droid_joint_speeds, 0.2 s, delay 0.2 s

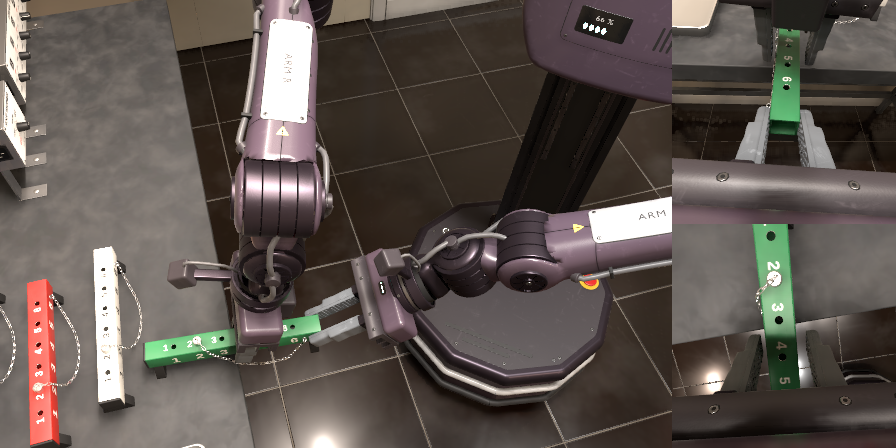R joints 94 34 -103 61 -80 -7 173, 634 -324 889, 14 -21 -97, -83 -56 0, 39. L joints 85 1 -115 75 -6 -17 -78, 580 -243 888, 49 -71 -50, -82 -57 0, 24. Torso joints 689. Camera 906 -80 1639, -53 -23 -82, -40 92 1

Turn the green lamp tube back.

[0.00, 0.01, 0.00, 0.02, 0.00, -0.01, 0.01, 0.97, 0.00, 0.00, 0.00, 0.00, 0.00, 0.00, 0.00, 1.00, 0.000]
